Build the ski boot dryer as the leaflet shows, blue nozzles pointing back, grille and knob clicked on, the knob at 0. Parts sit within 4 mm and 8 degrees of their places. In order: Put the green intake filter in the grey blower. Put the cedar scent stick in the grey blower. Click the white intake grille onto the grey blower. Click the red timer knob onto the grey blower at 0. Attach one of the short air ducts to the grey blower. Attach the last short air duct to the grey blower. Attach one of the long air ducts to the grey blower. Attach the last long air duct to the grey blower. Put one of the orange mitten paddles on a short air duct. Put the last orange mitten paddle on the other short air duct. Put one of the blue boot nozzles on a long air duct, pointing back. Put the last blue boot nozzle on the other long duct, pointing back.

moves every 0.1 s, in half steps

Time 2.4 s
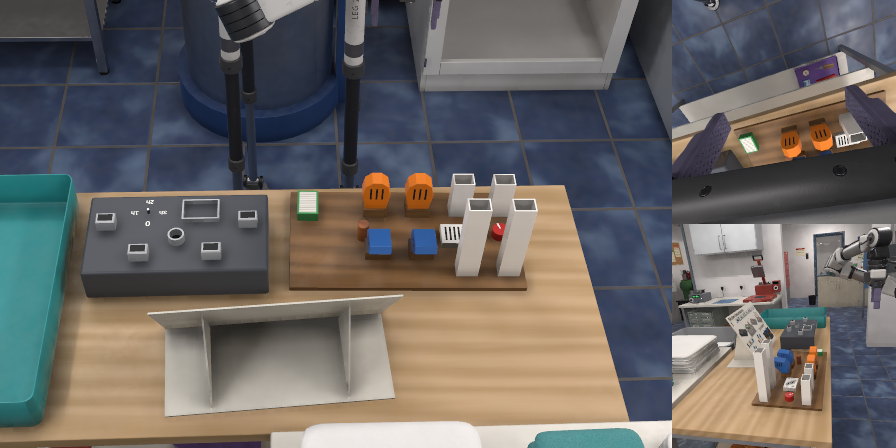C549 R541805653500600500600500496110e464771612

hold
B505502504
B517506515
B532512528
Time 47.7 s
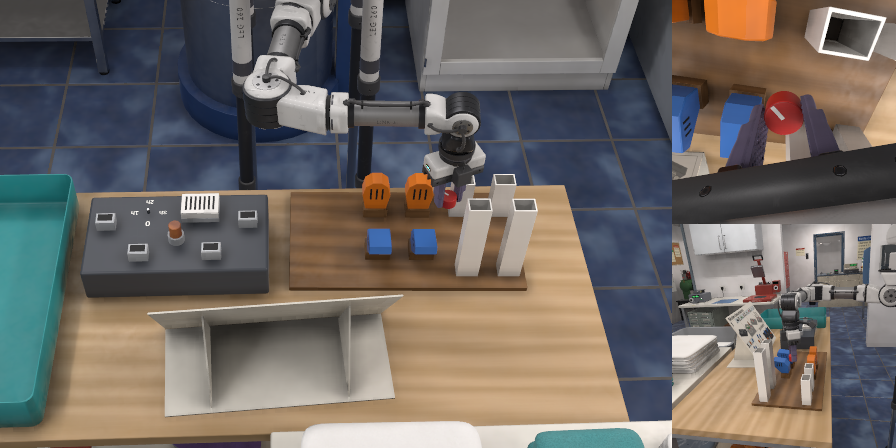C549 R562853574501600499589500545032e475801588

R384484496501448502500e395496530
R385492497503448501500e396502536
R384496496501448502500e396504543
R384496496501448502500e398506549
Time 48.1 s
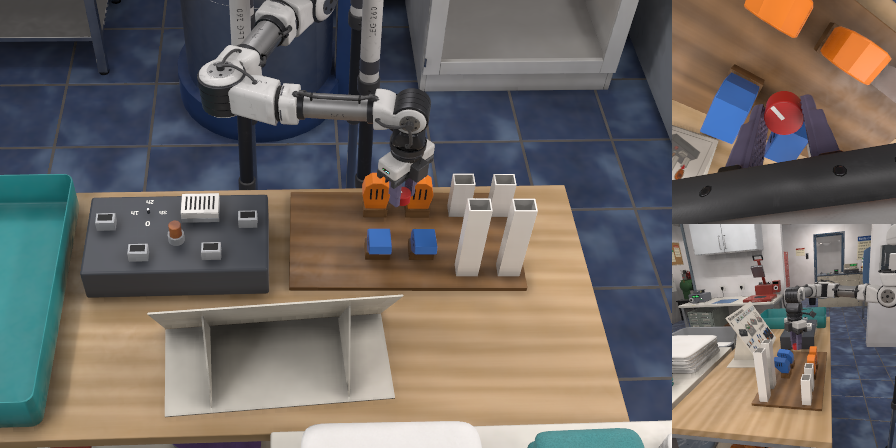C549 R539851573500600500567500574032e454801595

R384496496501448502500e406508553
R385494497500448500500e407510559
R385496497500448500500e412510563
R384494496500448500500e417508567
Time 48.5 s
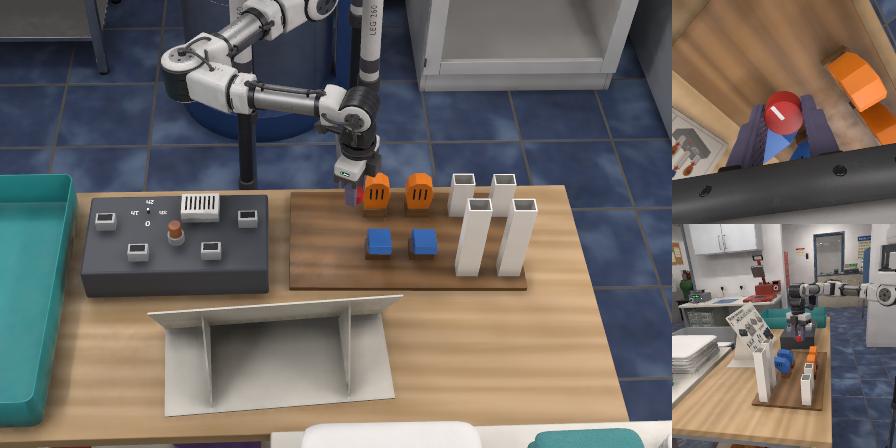C549 R515850572501600500536500593032e434803607

R384496496501448502500e426506569
R384494496501448502500e431504573
R385494497501448502500
R384496498498448501500
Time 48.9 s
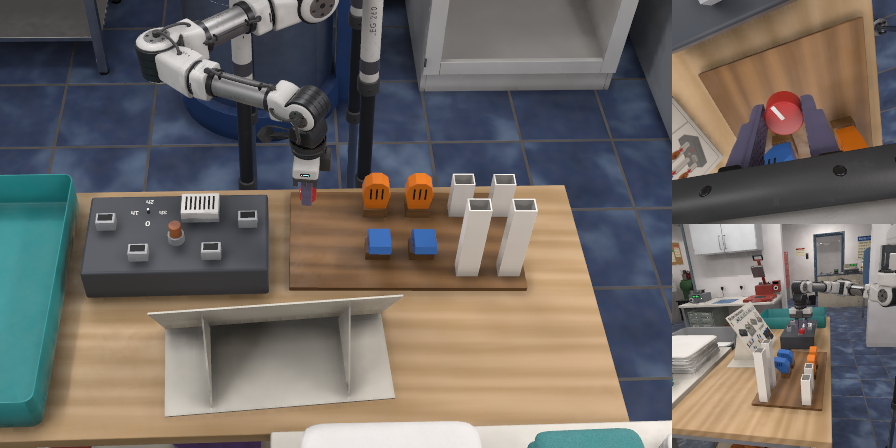C549 R492849572500600500501500600032e420805622

R384496496498446501500
R384496496500446500500e455484576
R384496496501448502500e461464574
R382494497499448503500e467472570
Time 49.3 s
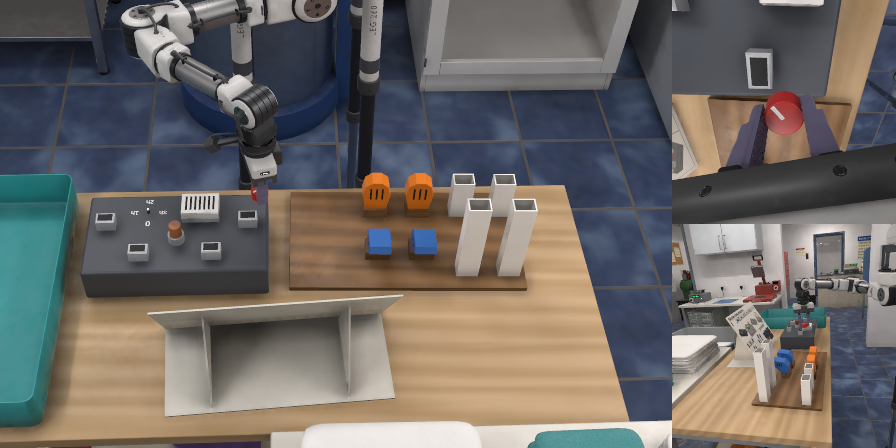C549 R468848571500600500465500594032e411803637

R385496497500448500500e473498564
R385498497500448500500e478506558
R385500497500448500500e482504553
R385502497499446503500e487504542
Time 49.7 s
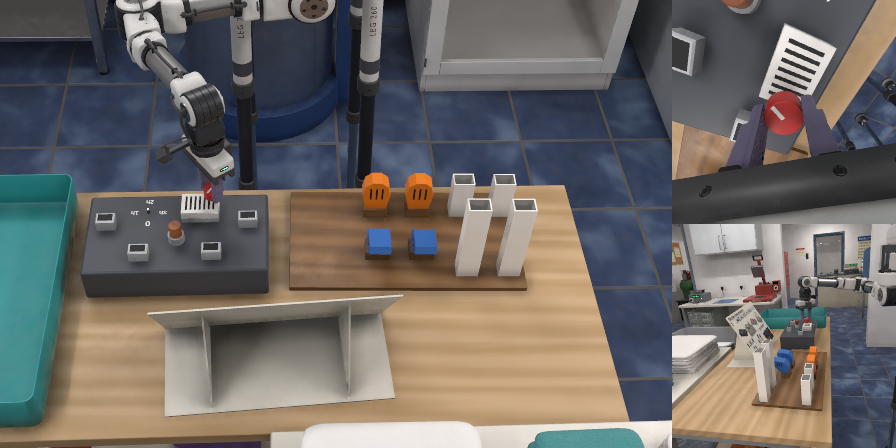C549 R445848570501600500433500575032e406803649

R384500496499446503500e490502536
R384502496500448500500e492500532
R388504498500450500500
R412508498500460500500
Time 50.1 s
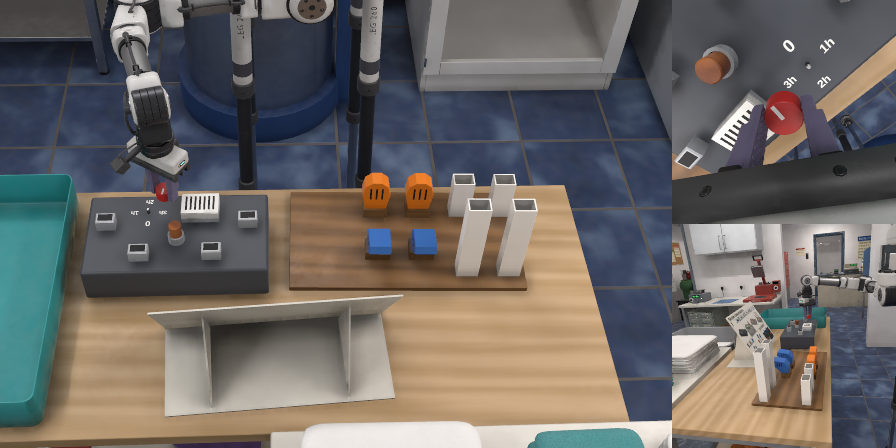C549 R422849569501600500411500547032e404804656

R441514498498472501500
R467518498499484503500
R483520499499490503500
R490520499
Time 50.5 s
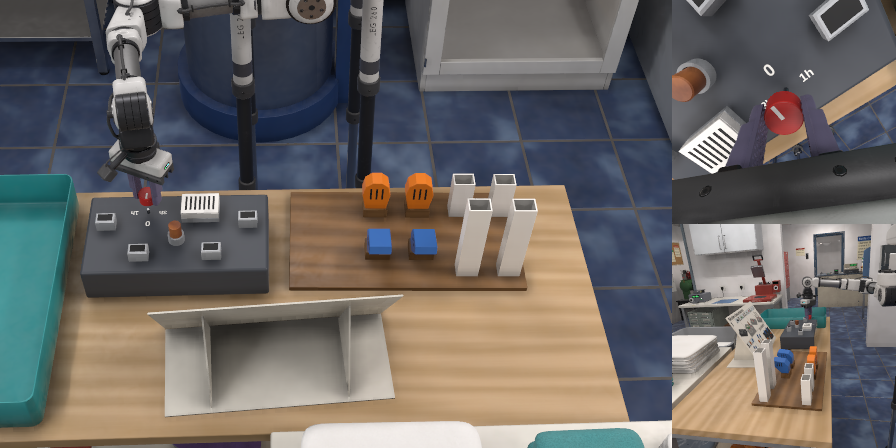C549 R415852569499600500407500536032e403806658

R493520500500498500500
R497514499
hold
hold
hold
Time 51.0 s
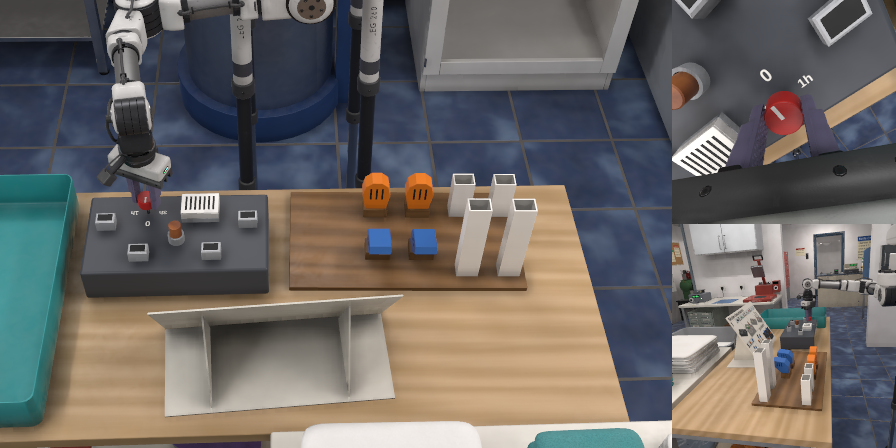C549 R415854568500600500407500536032e403807658

hold
R500504500
R500506500
R500510500
R500510500
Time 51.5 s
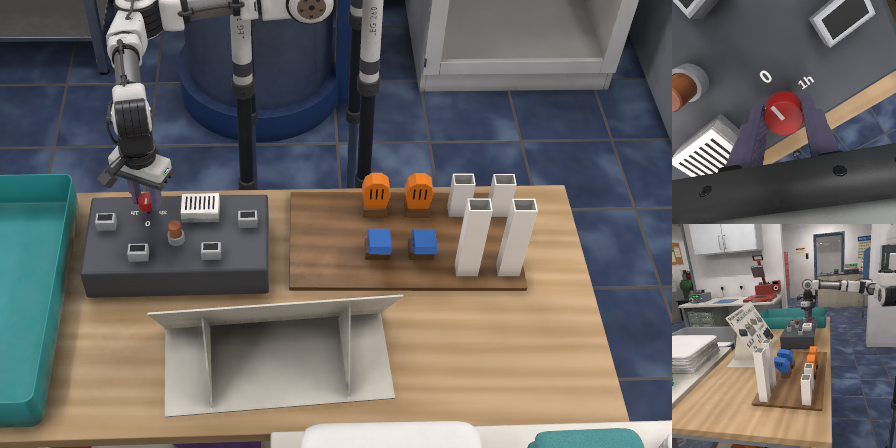C549 R415856568500600500407500536032e403808658

R500510500
R500510500
R500510500
R501510502
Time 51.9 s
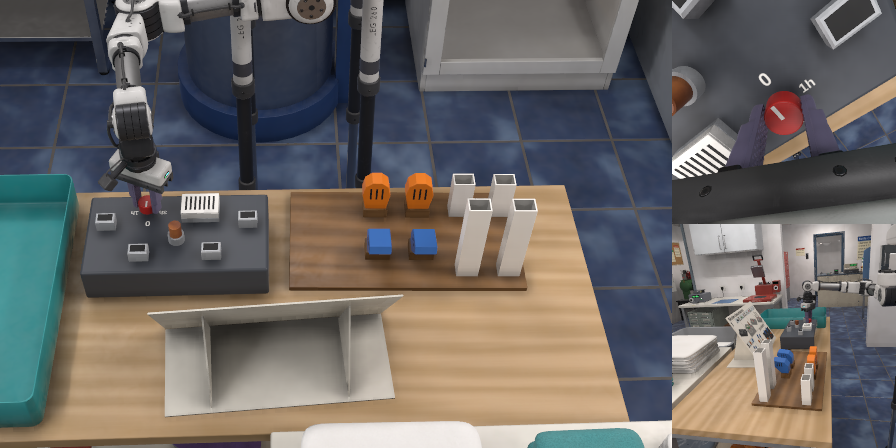C549 R415858568500600500407500536032e404809658

R501510502
R500510500e500500500
R502512499e500500500
R502514499e500502500
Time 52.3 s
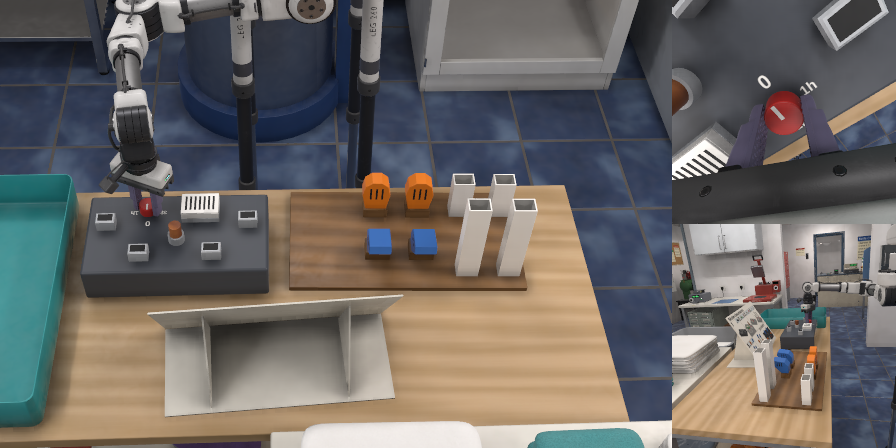C549 R415860568499600500407500536032e404809658

R500510500
R500508500
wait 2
R500508500
R500510500
R500514500
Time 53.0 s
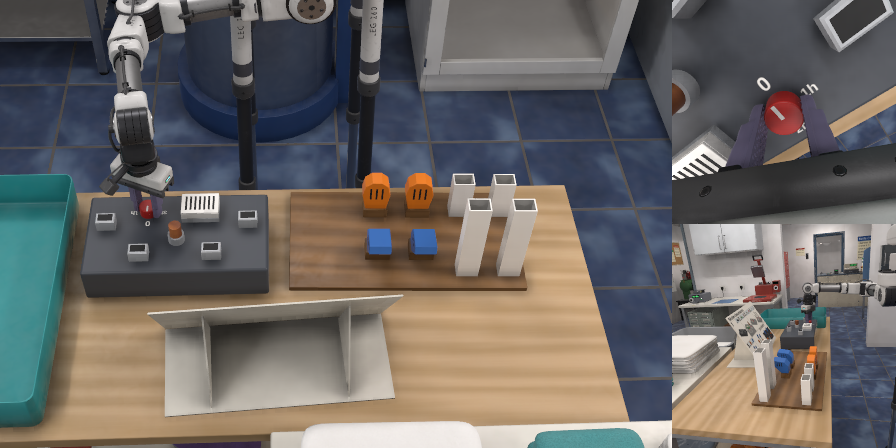C549 R415861568500600499407500536032e404810658

R500520500
hold
R501520502
hold
hold
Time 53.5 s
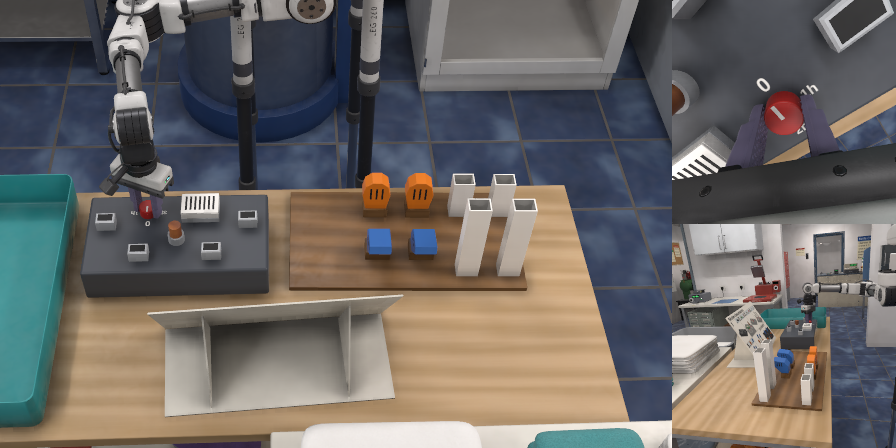C549 R415861568500600499407500536032e404811658

R501512502
R503504501
R503498501
R501494502
